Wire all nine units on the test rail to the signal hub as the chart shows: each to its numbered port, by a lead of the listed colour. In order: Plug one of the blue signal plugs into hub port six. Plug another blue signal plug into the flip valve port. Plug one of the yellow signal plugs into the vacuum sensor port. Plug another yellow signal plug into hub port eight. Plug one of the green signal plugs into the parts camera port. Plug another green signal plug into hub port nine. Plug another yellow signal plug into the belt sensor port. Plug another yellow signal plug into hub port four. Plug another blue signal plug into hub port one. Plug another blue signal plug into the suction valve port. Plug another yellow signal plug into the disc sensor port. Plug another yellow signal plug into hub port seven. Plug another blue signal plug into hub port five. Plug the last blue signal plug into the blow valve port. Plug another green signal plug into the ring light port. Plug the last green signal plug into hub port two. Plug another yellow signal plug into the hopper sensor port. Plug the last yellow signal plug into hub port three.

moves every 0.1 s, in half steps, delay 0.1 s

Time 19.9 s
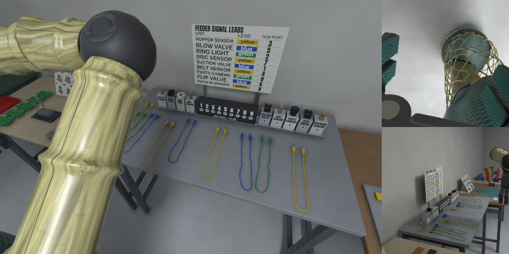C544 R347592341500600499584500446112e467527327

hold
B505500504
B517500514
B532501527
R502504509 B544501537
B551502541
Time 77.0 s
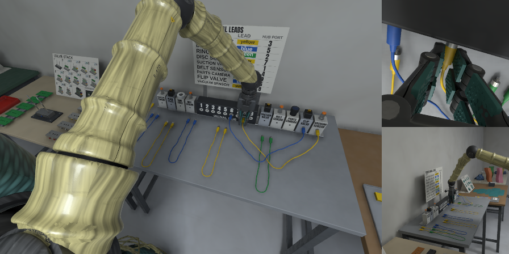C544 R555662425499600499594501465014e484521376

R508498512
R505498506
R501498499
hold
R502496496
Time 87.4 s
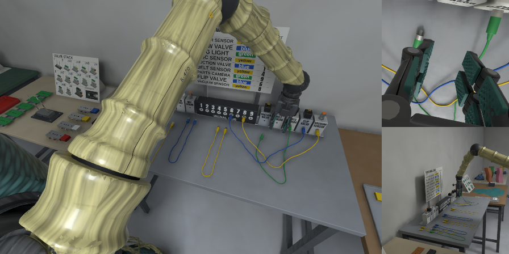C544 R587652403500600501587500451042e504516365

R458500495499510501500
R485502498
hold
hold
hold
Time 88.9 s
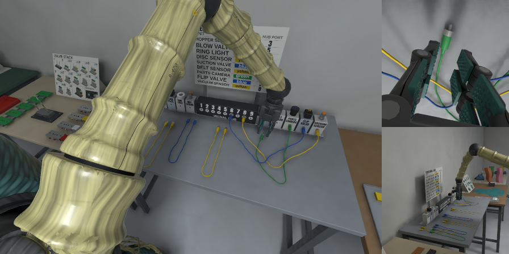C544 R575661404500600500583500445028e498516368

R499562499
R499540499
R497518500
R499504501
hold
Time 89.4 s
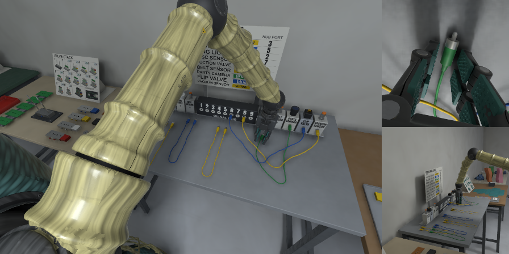C544 R575674404500600500583500445028e501526371

R500498497500500500472
hold
hold
R499500501
R497496503
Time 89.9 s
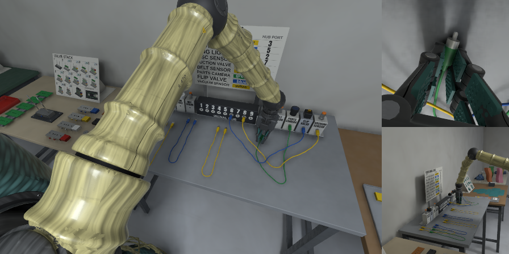C544 R575674404500600500583500445013e502526371

R490476509500496500500
R479454521500488500500e469470501
R459442542500478500500
R444450558499472499500
R450472555499476499500
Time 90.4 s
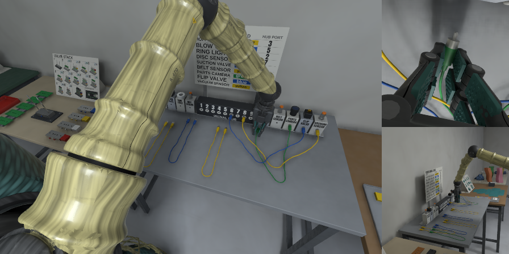C544 R568664411500600500589500455013e496521371

R462496542500482500500
R480504523
hold
hold
hold
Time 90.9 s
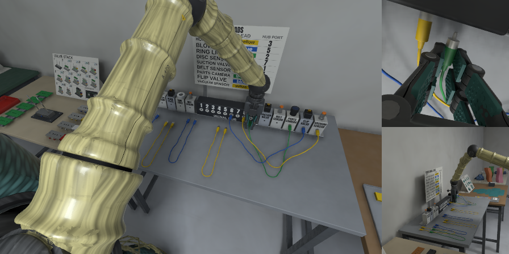C544 R562663418500600500593500464013e490519373

R501500504
R502500509
R502500511
R501500510
R501500510
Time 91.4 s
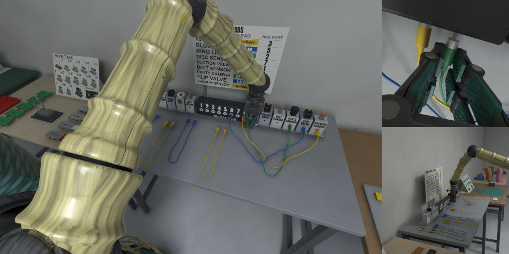C544 R562663420500600500593500464013e490520373

R502498511
R505498512
R505500512e497510505
R505500512
R505500514
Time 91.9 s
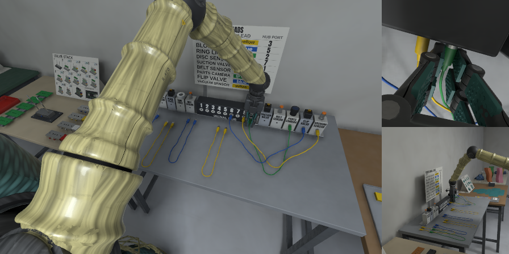C544 R563663422500600499594500465013e490522374

R506500516
R505500512
R501500501
R500500500
R499500499
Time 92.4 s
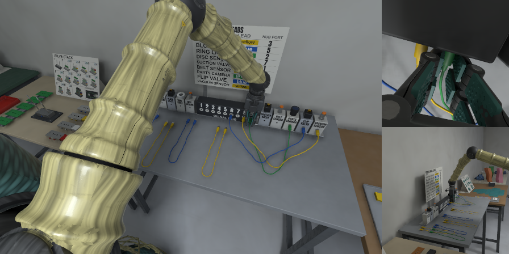C544 R563663424500600500594500465013e490523374

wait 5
R499500499
hold
hold
R499500499500500500514
R499500499500500500509
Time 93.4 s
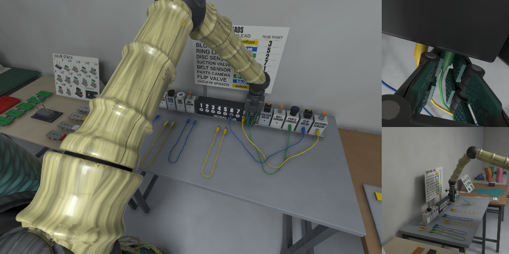C544 R563663424500600500593500464014e490523374

hold
hold
R499492499
R493468490
R480446483500500500519
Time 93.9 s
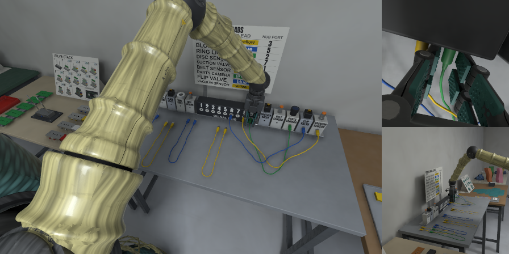C544 R563662423500600500593500464023e490522374

R444450480e451446490
R412470479e432452496
R397486484e428458497
R400496487e432466499
R417502488
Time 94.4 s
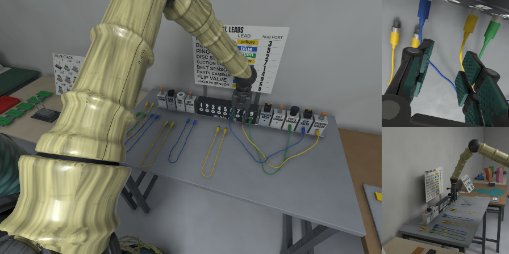C544 R544653418501600501593500464042e477508371

R441500491499502501500
R466500495
hold
hold
hold
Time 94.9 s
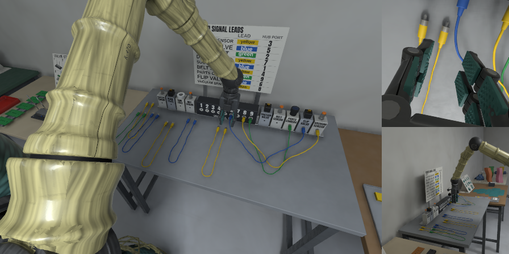C544 R533653417500600500593500463042e467505371

hold
R494502500500500500486
R477520499
R462540496500502500500e508506500
R468558497e524520506
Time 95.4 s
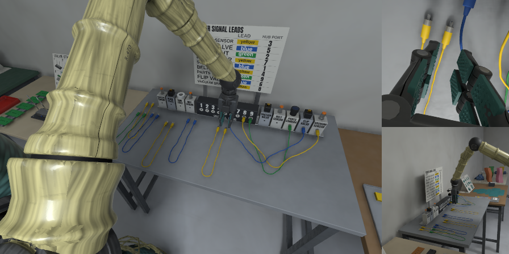C544 R530656416500600500593500463028e467505372

R487566498e526536514
R501558501
R507538505
R515518505
R521508508
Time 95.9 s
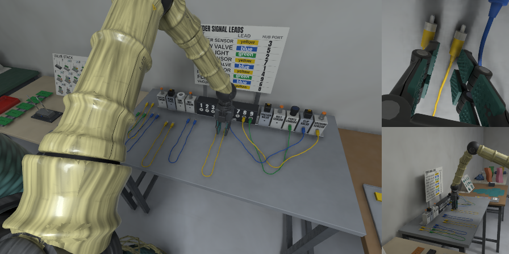C544 R528670417500600500593500463028e473513375

R517516507
R505526503
R500518500
hold
hold
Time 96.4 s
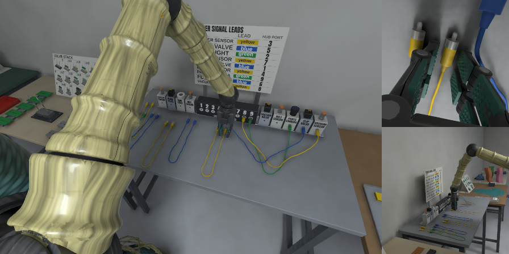C544 R531674418500600500593500463028e476517376

R499500499500500500472
hold
R500500500
hold
hold
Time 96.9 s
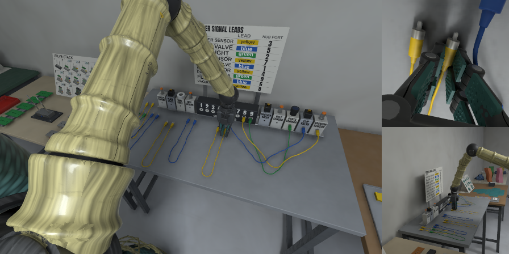C544 R531674418500600500593500463013e476517376

hold
R495480488
R491456478
R502432482e481448479
R522424488e487454479
R557446495e519476483
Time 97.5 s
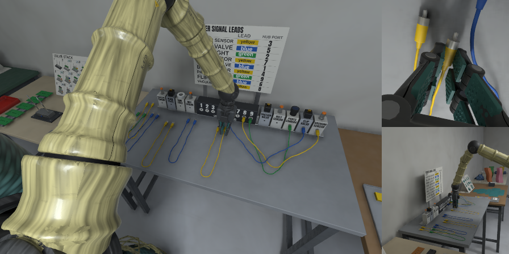C544 R531665415500600500593500463013e474510373

R588478491e552502489
R603494489e567514491
R604494487500498500500e567516488
R600494486e567520488
R600500486e567526488
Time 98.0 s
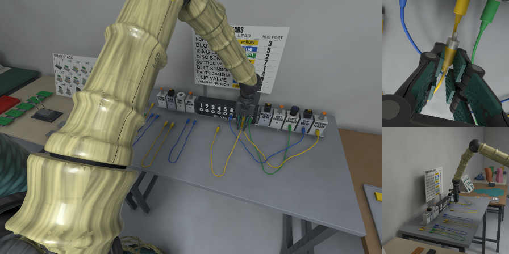C544 R553658412499600500593501463013e487509369

R600508489e567532488
R600516489501498499500e567538488
R597518489e564540488
R591514488e562542488
R571514490
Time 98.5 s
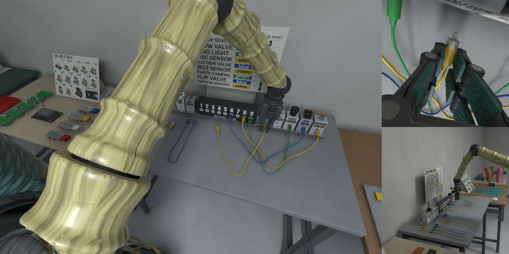C544 R580660409499600500593501464013e505518366

R550512493
R526504496
hold
R497498500
hold
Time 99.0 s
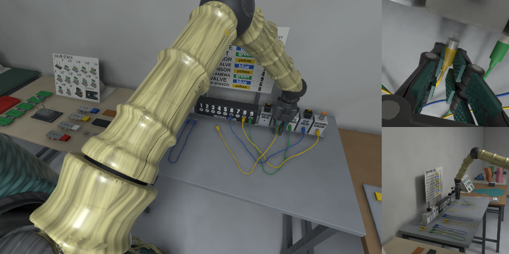C544 R592663407500600500593500464013e514524363

hold
hold
R500498503
R501498507
R501500510
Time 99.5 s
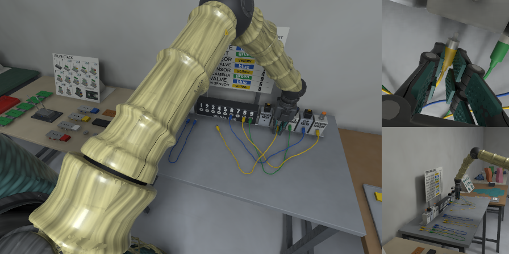C544 R592663407500600500593500464013e514525364

R501500513
R502498511
R504498510
R502498509
R502498511
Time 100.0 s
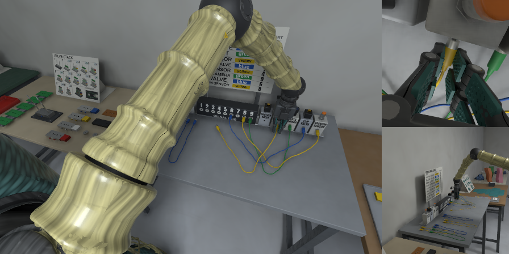C544 R593663410500600500593500464013e514527364

R505498512
R505498512
R506498513
R506498513
R504498507
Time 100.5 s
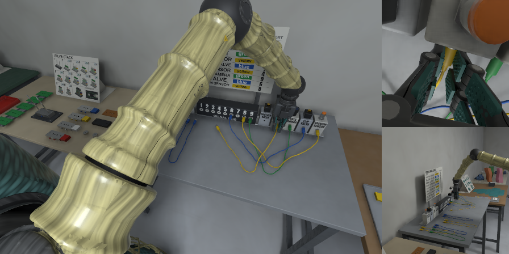C544 R593663412499600499594501465013e514529365

R501498499
R500498497
hold
hold
hold
R499498499500500500514
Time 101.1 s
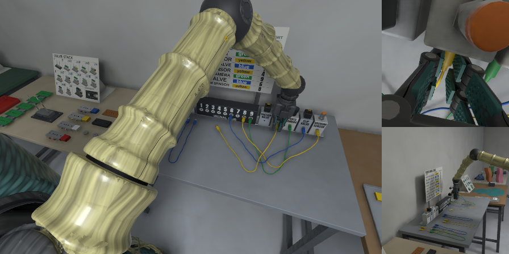C544 R594663412500600500594500465013e514528365

R499498499500500500509
hold
hold
R497490497
R495466491
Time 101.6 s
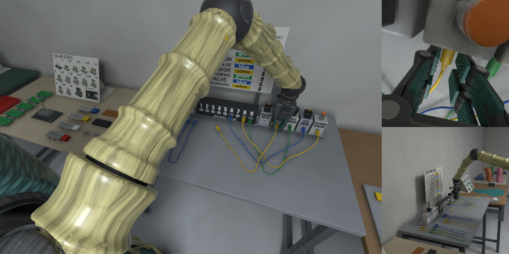C544 R594663412500600500594500465022e514528365

R478450490500496500520
R445452498500488500500e456444502
R416468508499482499500e441448509
R406484517499480499500e441458509
R404496521500480500500e444468510
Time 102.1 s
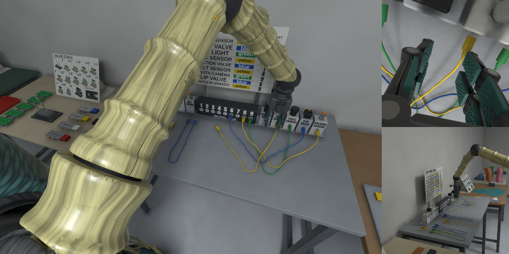C544 R583653411500600500596500472042e506516364

R404500521499478501500e446472511
R404500521499478501500e447474510
R404498521500478500500e447476507
R402498523500478500500e447478507
R404498522499480501500e447480507
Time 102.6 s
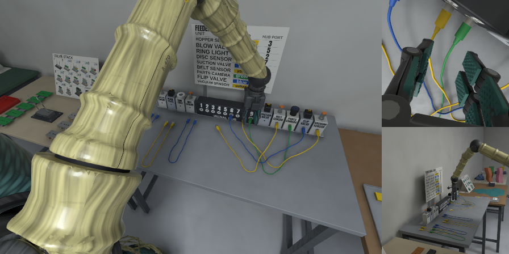C544 R557653417501600500600499492043e491508367

R405498520500480503500e449482506
R407502522501480501500
R414500521500480500500
R430498514499484501500
R453498510500490500500
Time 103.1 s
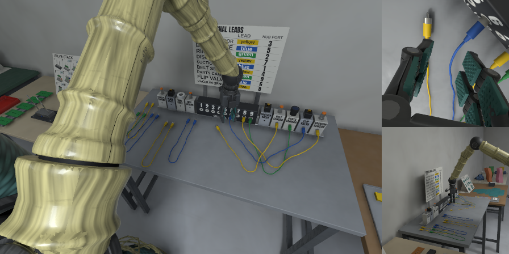C544 R532653423500600500599500511043e476503368

R480500505500496500500
hold
hold
hold
R495532497500490500485
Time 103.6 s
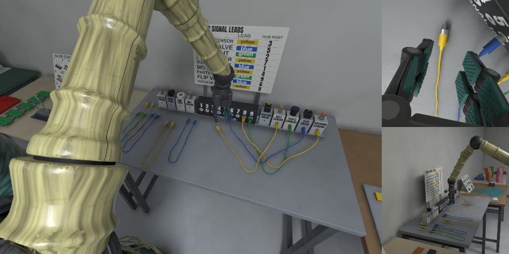C544 R526653425500600500599500516043e473502369

R491564492500480500500
R492580494500484500500e529548520
R499576499501492501500e521550521
R499562499500496500500e517544519
R499540499e513530512
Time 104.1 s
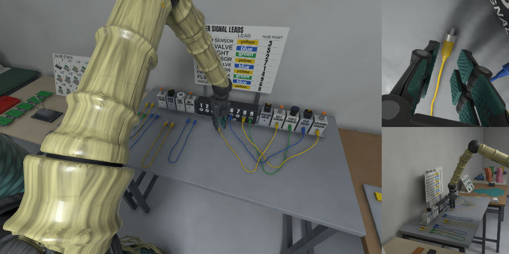C544 R525668424500600500596500526028e478511373

R499520501e507514505
Re501504501
R500498500
R499498499500500500473
hold
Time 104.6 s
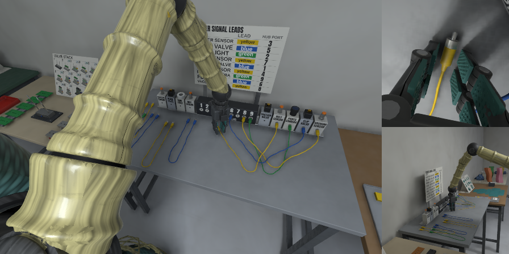C544 R525674424500600500596500527028e480516374

hold
R500500500
R500498500
R499484501500502500500
R498472504500506500500
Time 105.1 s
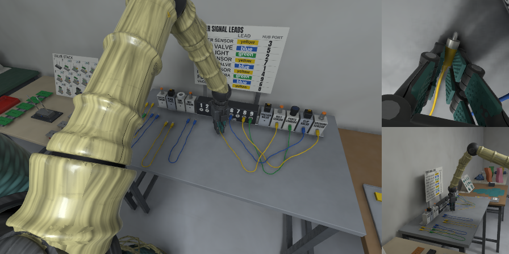C544 R524674424500600499596500527013e480515374

R497472508500518500500
R495480512500530500500e470498505
R495486515500534500500e465504509
R495488515500534500500e467506508
R495486515500536500500e470506508
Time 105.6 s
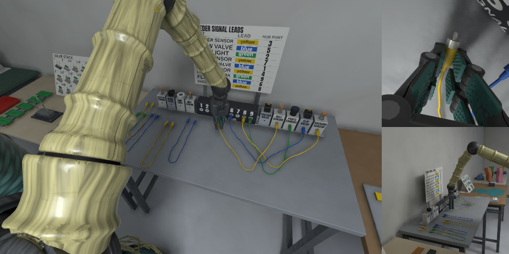C544 R524668427500600500600500505013e474513375

R495486515500536500500e470506508
R496486517500534500500
R495490515500534500500e484502503
R496488517500530500500e496498498
R495486515500522500500e496498498
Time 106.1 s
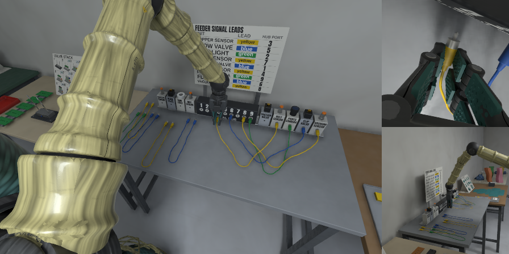C544 R522664431500600500596500472013e467515376

R497490508500512500500
R498496504
hold
hold
hold
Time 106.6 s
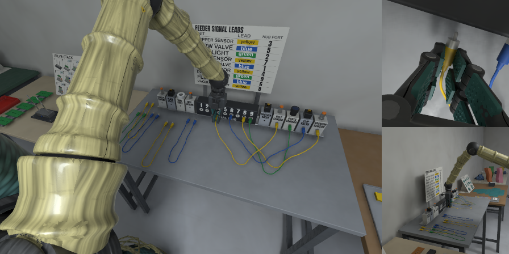C544 R522663433500600500593500465013e466514376

hold
R500498503
R501500507
R502500509e510502499
R501500510e514500498
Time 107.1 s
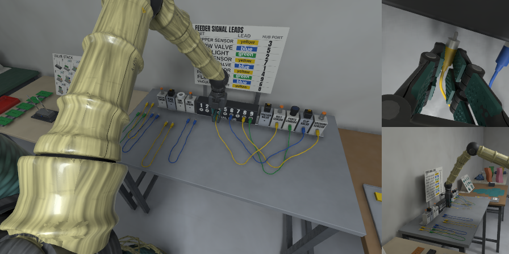C544 R522663434500600500594500465013e466515376

R502498511e516500499
R504498510e514502498
R504500510e508504500
R502500511
R505498512
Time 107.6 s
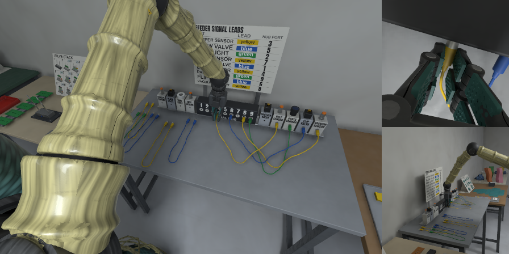C544 R523663436500600500594500465013e469515376

R505498512
R505500514
hold
R503500506
R500500500
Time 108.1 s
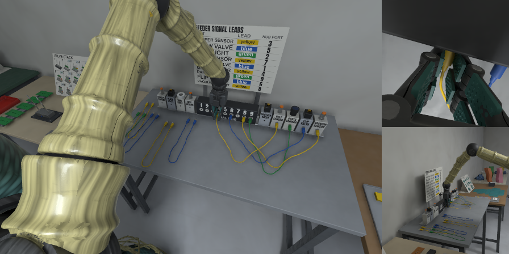C544 R523663438500600499594500465013e470517377

R500498497
hold
hold
R499498499500500500514
R499498499500500500509
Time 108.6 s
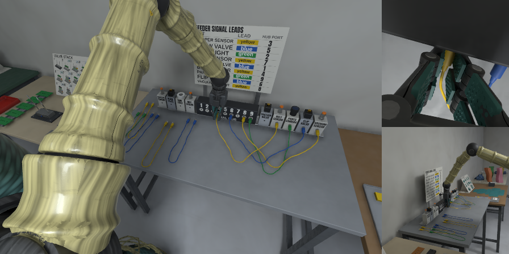C544 R523663438500600500594500465013e470516377

hold
R500500500
hold
hold
R496484496
R489456488
